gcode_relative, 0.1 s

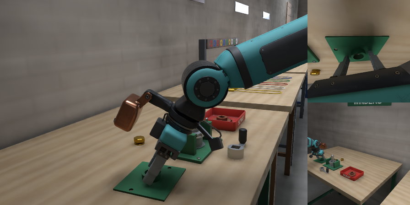R 770 40 22, 51 -1 -86, 1 100 0, 58. Camera 678 568 302, 15 -96 -23, -99 -14 -5

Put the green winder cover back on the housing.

G91 G1 X0.0 Y-0.1 Z0.0 A0.0 B0.0 C0.5 S18.0
